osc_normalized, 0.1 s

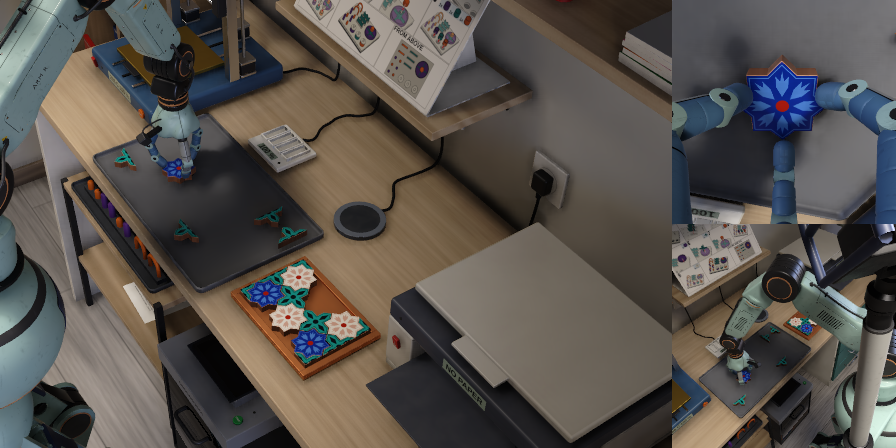R 441 221 30, 0 0 -100, 18 98 0, 51, tips 0 -33 146, 29 17 146, -29 17 147. Base. Camera -239 -1265 1372, 43 59 -68, 82 -57 3

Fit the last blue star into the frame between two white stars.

[0.000, 0.000, 0.000, 0.000, 0.000, 0.000, 0.36, 0.000, 0.028, -0.001, -0.023, -0.012, 0.000, 0.023, -0.018, 0.000, 0.000, 0.000, 0.000]
